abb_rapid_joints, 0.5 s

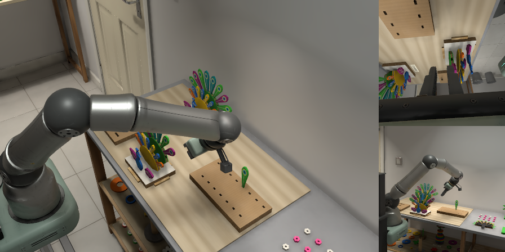R joints 70 38 47 89 4 79 -117, 476 -219 193, 1 57 -82, -100 1 0, 18. Torso joints 463. Camera 12 -855 971, 43 62 -65, 82 -58 0
MoveAbsJ [69.8,38.0,46.6,89.5,4.5,78.5,-116.9], vmax, fine, tool0;
g_MoveTo 17.7;
Set_torso [462.8];

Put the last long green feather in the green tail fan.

MoveAbsJ [56.3,40.6,38.7,76.2,-11.3,76.2,-109.8], vmax, fine, tool0;
